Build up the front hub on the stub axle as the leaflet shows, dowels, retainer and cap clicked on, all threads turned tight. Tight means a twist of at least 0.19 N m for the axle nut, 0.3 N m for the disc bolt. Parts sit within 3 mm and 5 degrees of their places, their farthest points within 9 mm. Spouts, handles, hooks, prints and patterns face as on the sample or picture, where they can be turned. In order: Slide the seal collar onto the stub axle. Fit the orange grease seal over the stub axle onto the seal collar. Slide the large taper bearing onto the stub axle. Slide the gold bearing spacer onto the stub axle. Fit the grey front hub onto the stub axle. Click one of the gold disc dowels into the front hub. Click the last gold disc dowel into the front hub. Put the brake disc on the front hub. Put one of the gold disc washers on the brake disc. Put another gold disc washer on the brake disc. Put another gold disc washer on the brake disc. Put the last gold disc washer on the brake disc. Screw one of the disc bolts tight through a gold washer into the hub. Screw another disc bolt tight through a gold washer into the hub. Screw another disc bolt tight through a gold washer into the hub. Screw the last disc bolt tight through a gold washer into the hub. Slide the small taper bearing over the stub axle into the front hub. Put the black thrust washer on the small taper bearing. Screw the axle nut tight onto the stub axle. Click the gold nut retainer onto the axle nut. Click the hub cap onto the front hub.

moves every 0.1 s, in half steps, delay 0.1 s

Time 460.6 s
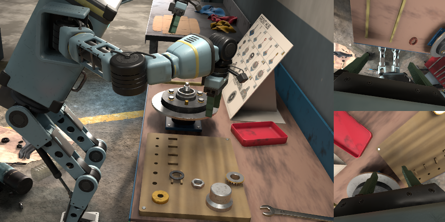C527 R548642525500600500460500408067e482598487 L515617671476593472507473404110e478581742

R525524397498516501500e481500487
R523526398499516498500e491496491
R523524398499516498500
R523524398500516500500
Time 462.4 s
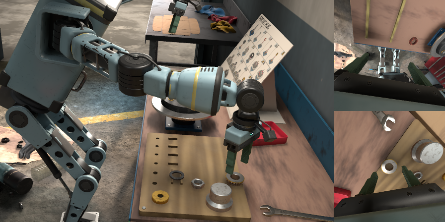C527 R561655470499600499436499423067e486600491 L515617671476593472507473404110e479581742

R500516500500500500496
R501534502
R501538502
R502532499
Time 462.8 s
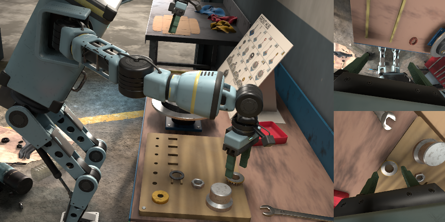C527 R561660471499600499436499423063e486601491 L515617671476593472507473404110e479581742

R500522500
R500512500
R500506500
hold
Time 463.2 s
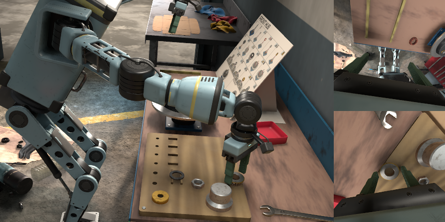C527 R561664471500600499436499424063e487603492 L515617671476593472507473404110e479581742

hold
R500500500500500500460
R500500500500500500460
R500500500500500500460
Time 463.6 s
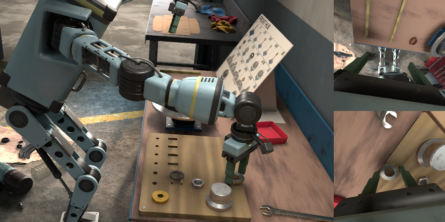C527 R561664471500600499436499423054e487604492 L515617671476593472507473404110e479581742

R500500500500500500490
R500500500500500500490
R500500500500500500490
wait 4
R499478504500498500500
R496456512500496500500
R487444538500496500500
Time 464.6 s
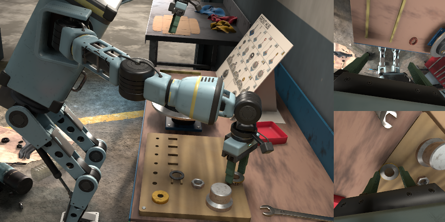C527 R561663471499600499436499423054e486603492 L515617671476593472507473404110e479581742

R477444564500496500500
R470450582
R468458589
R468464593
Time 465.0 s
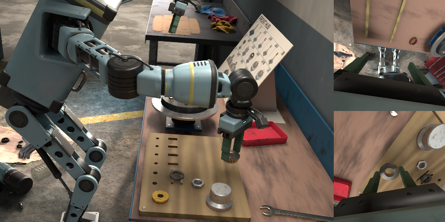C527 R557651483500600498438499421054e479599485 L515617671476593472507473404110e479581742

R466464594
R466462594
R468462593
R468464593e505484503
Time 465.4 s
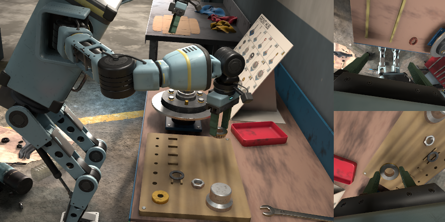C527 R549643503500600498438499421054e475598482 L515617671476593472507473404110e479581742

R468464593
R468464593
R468464595
R468464595
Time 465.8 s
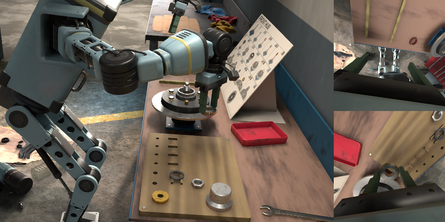C527 R542636523500600498438499422054e477595483 L515617671476593472507473404110e479582742

R468462593
R468462593
R467466591503500501500e533472531
R469474590e532460534
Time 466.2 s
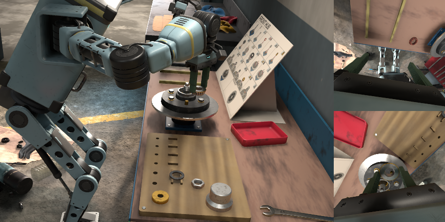C527 R534628544501600498438499422054e483593488 L515617671476593472507473404110e479581742

R470486586
R478504562
R488518534
R496516512
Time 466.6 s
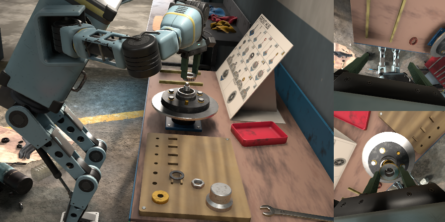C527 R528625561500600499438499422054e490588495 L515617671476593472507473404110e479581742

R499506503
hold
hold
hold
hold
